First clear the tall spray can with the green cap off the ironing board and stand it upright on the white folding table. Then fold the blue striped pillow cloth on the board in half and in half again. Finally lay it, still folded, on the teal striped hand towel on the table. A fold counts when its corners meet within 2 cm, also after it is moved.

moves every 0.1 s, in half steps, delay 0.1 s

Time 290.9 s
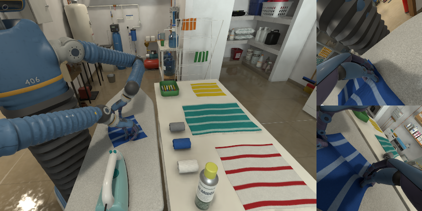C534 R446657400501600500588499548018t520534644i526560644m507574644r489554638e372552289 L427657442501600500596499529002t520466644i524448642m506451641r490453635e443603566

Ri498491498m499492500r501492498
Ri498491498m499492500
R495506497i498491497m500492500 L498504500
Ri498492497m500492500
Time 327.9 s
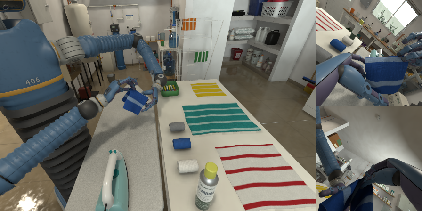C534 R457593421573538557530407523001t517532644i523549642m506548641r490580637e347607282 L462618427415518451448478583076t515521641i515396642m506466581r491469570e445562576

hold
hold
hold
hold
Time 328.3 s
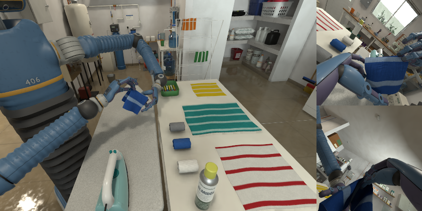C534 R457593421573538557530407523001t517532644i523549642m506548641r490580637e347607282 L462618427415518451448478583076t515521641i515396642m506466581r491469570e445562576

hold
hold
hold
hold
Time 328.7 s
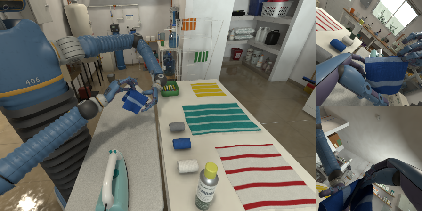C534 R457593421573538557530407523001t517532644i523549642m506548641r490580637e347607282 L462618427415518451448478583076t515521641i515396642m506466581r491469570e445562576

hold
hold
hold
hold
